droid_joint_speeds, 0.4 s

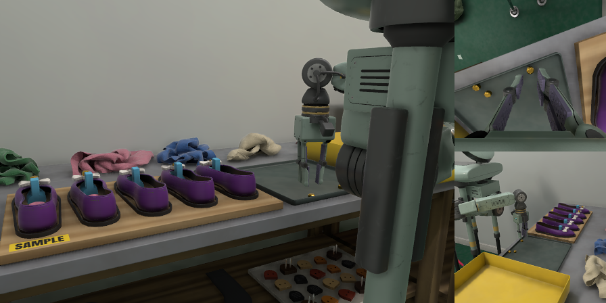R joints 92 104 -68 134 -65 95 -115, 517 -114 890, 0 0 -100, 33 94 0, 27. Torso joints 572. Base. Camera -140 474 1131, 86 -46 -21, -47 -88 1

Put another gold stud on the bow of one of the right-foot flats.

[0.00, 0.00, -0.01, 0.00, -0.01, -0.01, 0.00, 0.77, 0.000, 0.000, 0.000, 0.000]
